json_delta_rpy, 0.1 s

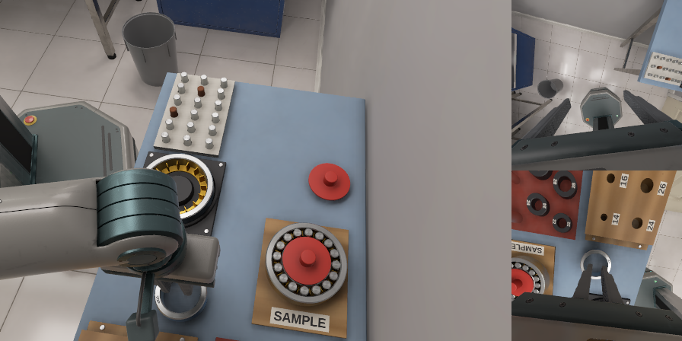R 452 -705 47, 0 1 -100, -94 34 1, 21. L 519 -14 253, 0 0 -100, 0 -100 0, 128. Camera 511 -854 620, 15 48 -87, 97 -23 4

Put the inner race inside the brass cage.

{}
